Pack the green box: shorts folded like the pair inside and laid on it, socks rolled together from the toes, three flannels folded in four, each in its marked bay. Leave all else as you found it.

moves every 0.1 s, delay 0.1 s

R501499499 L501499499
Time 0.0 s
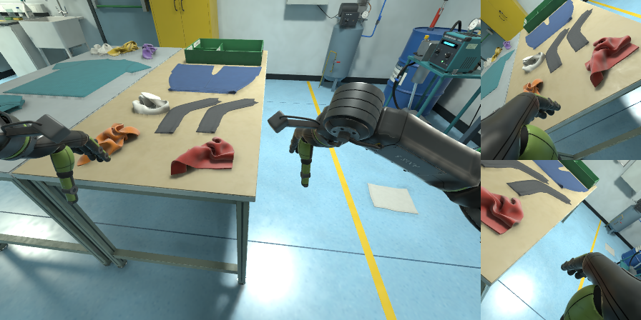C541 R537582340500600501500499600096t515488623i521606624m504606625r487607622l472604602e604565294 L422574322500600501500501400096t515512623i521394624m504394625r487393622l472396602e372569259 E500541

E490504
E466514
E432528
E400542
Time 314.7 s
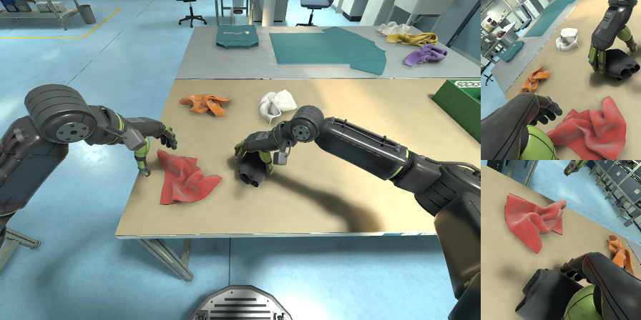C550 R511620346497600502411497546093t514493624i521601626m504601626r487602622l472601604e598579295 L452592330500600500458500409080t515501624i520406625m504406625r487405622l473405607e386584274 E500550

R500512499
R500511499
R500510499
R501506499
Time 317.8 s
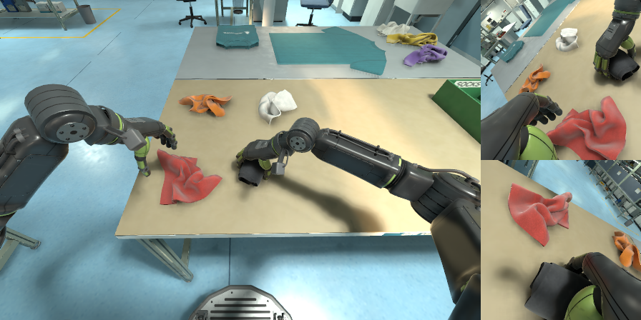C550 R511628346497600502411497546067t515506624i521587625m504588625r487588622l472590609e597583293 L452592330500600500458500409080t515501624i520406625m504406625r487405622l473405607e386584274 E500550

Rt501510500i500496500m500498500r500494500l500494500
Rt501519499i500491500m500495499
Rt501524497i500487499m500493499r500497500l500498500
Ri500489499m500492499r500494500l500496500
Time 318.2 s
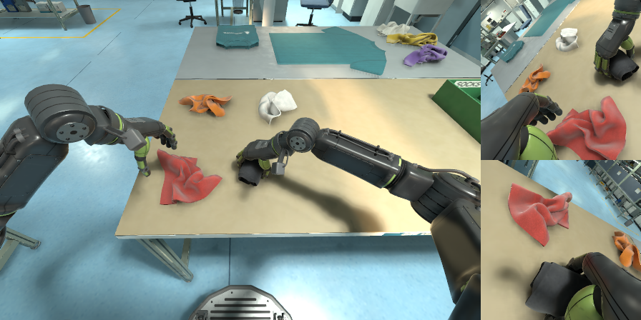C550 R511628346497600502411497546054t515515624i521583625m504585625r487583622l472584609e597583293 L452592330500600500458500409080t515501624i520406625m504406625r487405622l473405607e386584274 E500550

Rt500508499m500492500r500491500l500492500
Rt500501500i500496500m500494500r500491500l500492500
Rt500496501i500499500m500498500r500496500l500497500
Rt499490502i500504501m500502501r500503500l500503500
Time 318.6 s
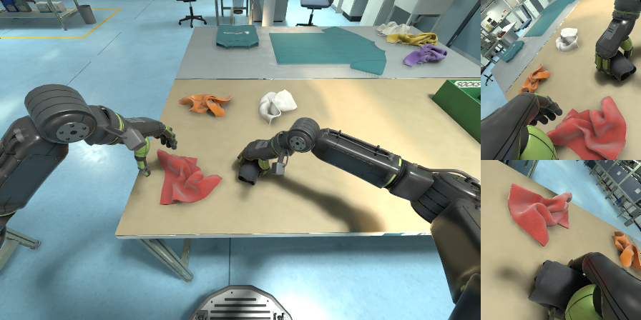C550 R511628346497600502411497546030t516529623i521573625m504576625r487574622l472576609e597583293 L452592330500600500458500409080t515501624i520406625m504406625r487405622l473405607e386584274 E500550

Rt499486502i500507501m500504501r500506500l500507500
Rt499488501r500506500l500505500
Rt500492500m500502500l500503500
Rt500497500
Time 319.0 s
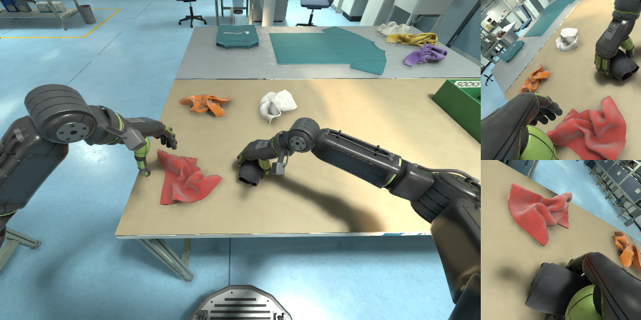C550 R511628346497600502411497546049t515515625i521579626m504579626r487580622l472582609e597583293 L452592330500600500458500409080t515501624i520406625m504406625r487405622l473405607e386584274 E500550

hold
Rt500502500i500499500m500499500r500495500l500495500
Rt501511499i500495499m500497499r500493500l500493500
Rt501521497i500490499m500495499
Rt502526495i500487498m500493499r500496499l501497500
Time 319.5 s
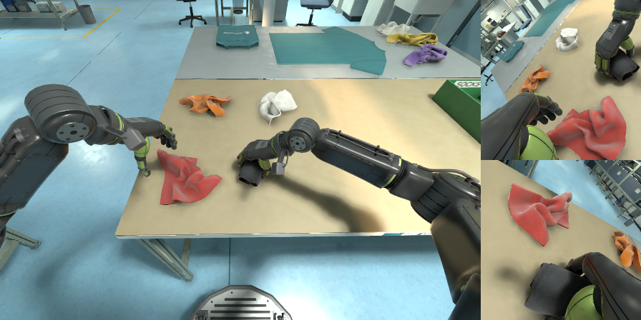C550 R511628346497600502411497546047t515516624i521578625m504579625r487577622l472578609e597583293 L452592330500600500458500409080t515501624i520406625m504406625r487405622l473405607e386584274 E500550

Ri500489498m500493499r501495499l501496500
Rt500507498i500493499m500493499r501493500l500494500
Rt499500500i500496500m500496500r500494500l500494500
Rt499497501i500499500r500497500l500498500
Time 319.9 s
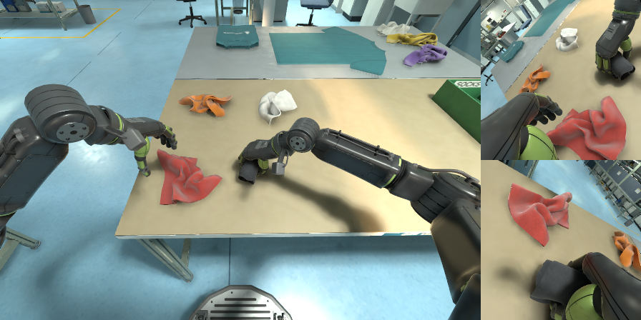C550 R511628346497600502411497546018t517536621i521567624m504572624r487572621l473574609e597583293 L452592330500600500458500409080t515501624i520406625m504406625r487405622l473405607e386584274 E500550

Rt499491503i500504501m500502501r500499500
Rt499490503i500503501m500500501r500502500l500502500
Rt499491502i500503501
Rt499494500i500500501
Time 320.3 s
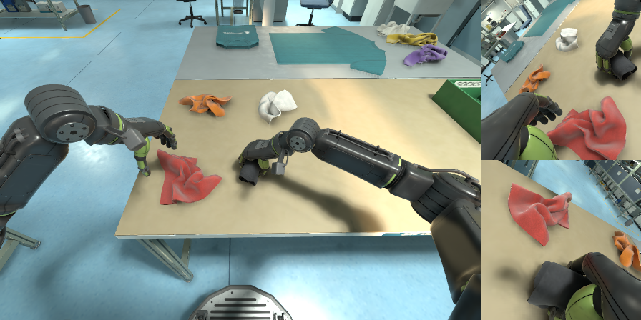C550 R511628346497600502411497546026t516528624i521569625m504570625r488569622l473570609e597583293 L452592330500600500458500409080t515501624i520406625m504406625r487405622l473405607e386584274 E500550

Rt499497500i500499500
Rt500499500
Rt500503500
Rr500499500
Rt500503500
Rt500503500
hold
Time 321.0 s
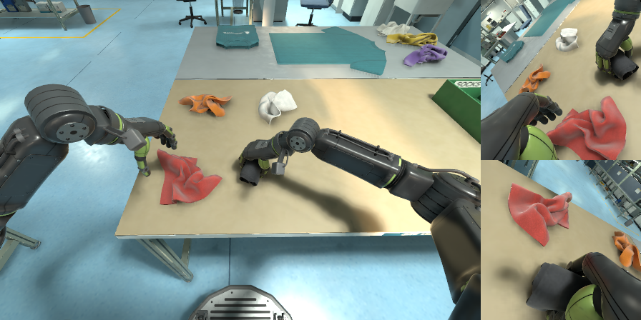C550 R511628346497600502411497546031t515523625i521569625m504570625r487570622l472572609e597583293 L452592330500600500458500409080t515501624i520406625m504406625r487405622l473405607e386584274 E500550

R500499500t500502499
hold
hold
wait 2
R501491499
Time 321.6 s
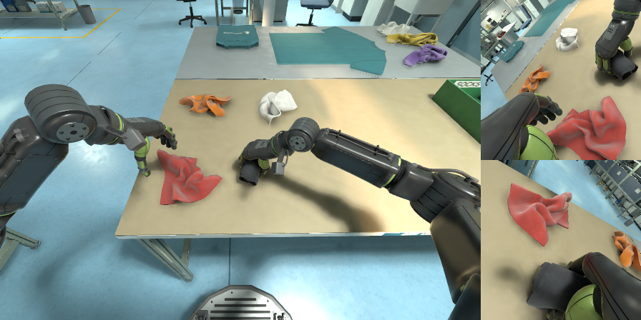C550 R511628346497600502411497546029t515525624i521569625m504570625r487570622l472572609e597583293 L452592330500600500458500409080t515501624i520406625m504406625r487405622l473405607e386584274 E500550

R501483499
R500479500
R500480499
R500480499
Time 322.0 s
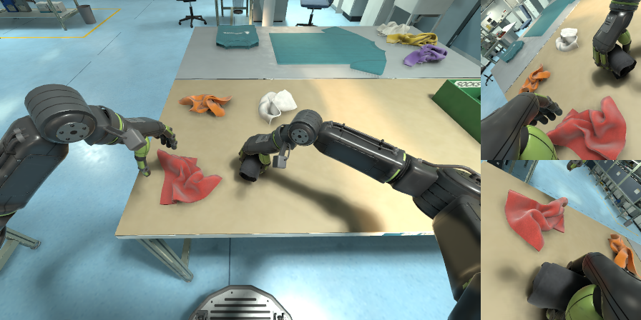C550 R511621346497600502411497546029t515525624i521569625m504570625r487570622l472572609e597581294 L452592330500600500458500409080t515501624i520406625m504406625r487405622l473405607e386584274 E500550

R501480499
R500479499
R500479499t500500501
R500480499
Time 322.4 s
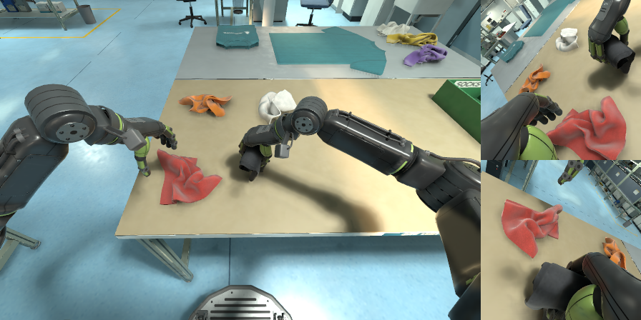C550 R511613346497600502411497546029t515525624i521569625m504569625r487570622l472572609e598577296 L452592330500600500458500409080t515501624i520406625m504406625r487405622l473405607e386584274 E500550

R501481499
R501488499
R501495500
Rt500501499
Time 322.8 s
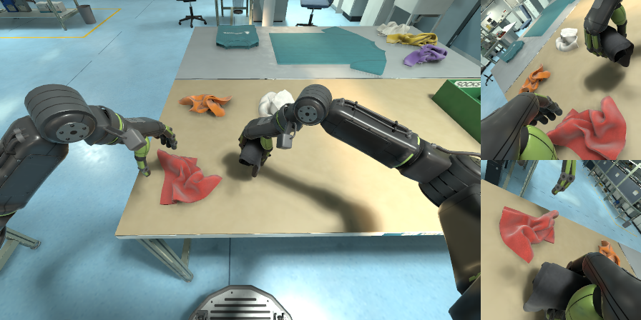C550 R511607346497600502411497546030t515524625i521569625m504569625r487570622l472572609e598574297 L452592330500600500458500409080t515501624i520406625m504406625r487405622l473405607e386584274 E500550

R500499499
hold
hold
hold
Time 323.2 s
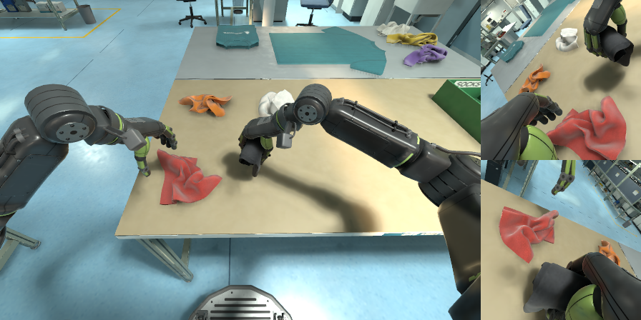C550 R511607346497600502411497546030t515525624i521569625m504569625r487570622l472572609e598574297 L452592330500600500458500409080t515501624i520406625m504406625r487405622l473405607e386584274 E500550

hold
hold
hold
hold
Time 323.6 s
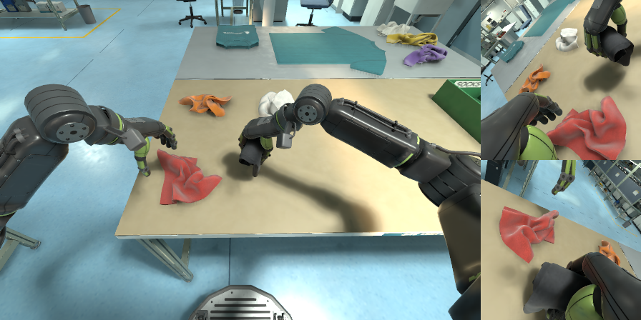C550 R511607346497600502411497546030t515525624i521569625m504569625r487570622l472572609e598574297 L452592330500600500458500409080t515501624i520406625m504406625r487405622l473405607e386584274 E500550

hold
hold
hold
hold
R507490500500506501500
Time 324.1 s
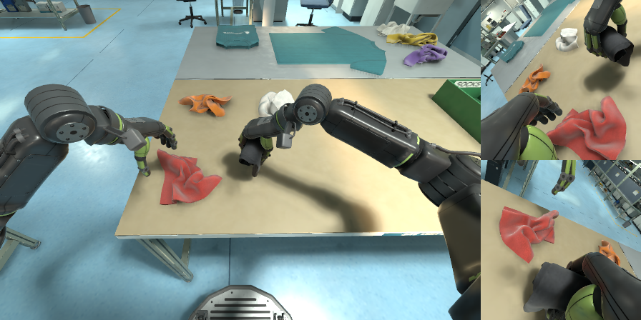C550 R511607346497600502411497546030t515525624i521569625m504569625r487570622l472572609e598574297 L452592330500600500458500409080t515501624i520406625m504406625r487405622l473405607e386584274 E500550

R514481501501511501500r500497500l500497500e511489496
R517477502501512501500t500505499i500497499m500498499r500494500l500494500e514485495
R517478502501512501500t501511498i500494499m500497499e512488495
R517478502501513501500t501516496i500491498m500496499
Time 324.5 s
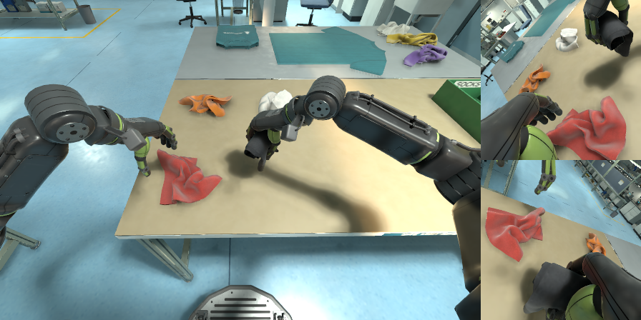C550 R516600347496600503419495559026t515527624i521568625m504568625r487566622l472567609e602570295 L452592330500600500458500409080t515501624i520406625m504406625r487405622l473405607e386584274 E500550

R517477502501512500500t501517495i500491498m500495499r500498500
R517477502501512500500t501511497r500497500l500498500
R516478501500513501500t501505499i500496499
R516478502501513501500t501501500i500498500m500499500r500499500l500499500
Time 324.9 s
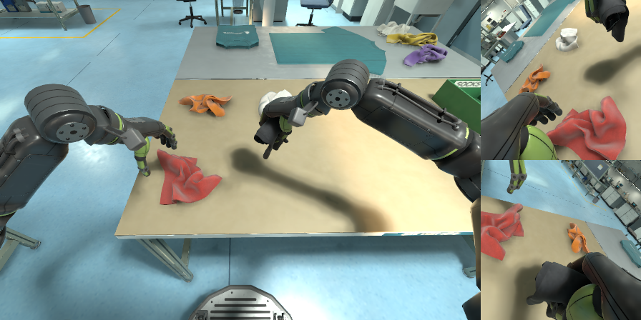C550 R523591348496600505432493573012t515536622i521563624m504564624r487563622l472565609e606566293 L452592330500600500458500409080t515501624i520406625m504406625r487405622l473405607e386584274 E500550

R516478502501512501500t500496502i500501501m500501501r500502500l500503500
R517478502501512500500t500492502i500503501m500502501r500504499l500504500
R515479501501511500500t500493502m500502501r500504499l500504500
R509486500500507500500t500495500i500502500
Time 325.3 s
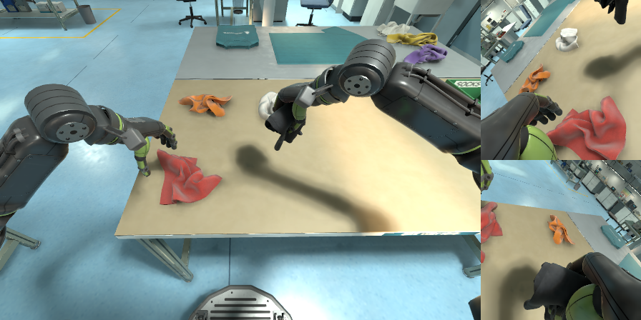C550 R530583349496600507445492583019t515531624i521565625m504565625r487565622l472567609e609562291 L452592330500600500458500409080t515501624i520406625m504406625r487405622l473405607e386584274 E500550

Rt500498500r500501500
Rt500499500
hold
Ri500499500
R501499499t501502500
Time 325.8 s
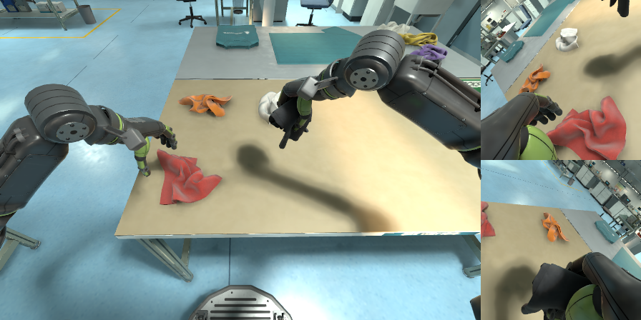C550 R532579349496600507450492586026t515525625i521567625m504566625r487567621l472569609e609560291 L452592330500600500458500409080t515501624i520406625m504406625r487405622l473405607e386584274 E500550

hold
B500499500
Rt500502500 B500498500
B500496500
B500494500
